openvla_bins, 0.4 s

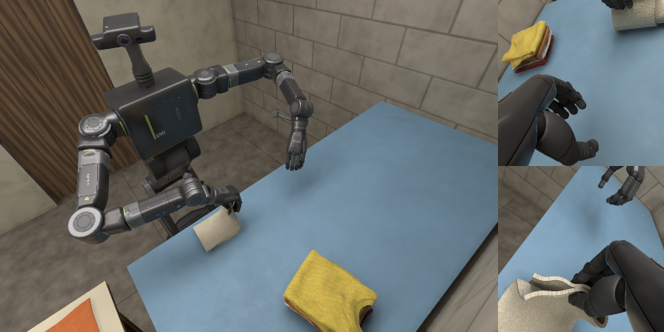R -67 150 1031, 18 67 72, 81 -52 28, 0, tips 15 35 125, 23 50 126, 4 49 126, -12 47 122, -28 49 110. L 172 -16 1129, 0 71 70, 21 -69 69, 46, tips 15 -16 124, 21 -77 125, 4 -78 125, -13 -77 122, -27 -80 109. Base. Camera 1712, -9 -72 -69

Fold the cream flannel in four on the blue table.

119 133 125 135 135 120 0 128 128 128 128 128 128 128 128 128 128 128 128 128 128 128 128 128 128 128 128 128 122 128 128 128 128 128 128 128 128 128 128 128 128 128 128 128 128 128 128
